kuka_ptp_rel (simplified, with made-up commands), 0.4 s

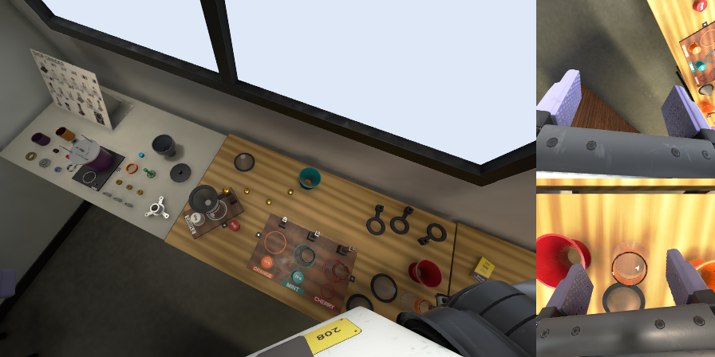R joints -48 75 -57 109 -3 -52 30, -147 -508 159, -27 -35 -90, -83 56 3, 85. L joints 9 90 11 133 104 -105 45, 313 410 622, 0 0 -100, 0 -100 0, 94. Torso joints 639. Base. Head -20 69. Camera 212 -19 962, 34 -12 -93, -34 -94 0

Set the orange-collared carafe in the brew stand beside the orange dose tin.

R: PTP_REL {A1 1.07, A2 -3.94, A3 -0.16, A4 -5.13, A5 -4.51, A6 1.54, A7 -1.64}
L: PTP_REL {A1 0.00, A2 -0.11, A3 0.01, A4 0.07, A5 -0.02, A6 -0.07, A7 0.07}
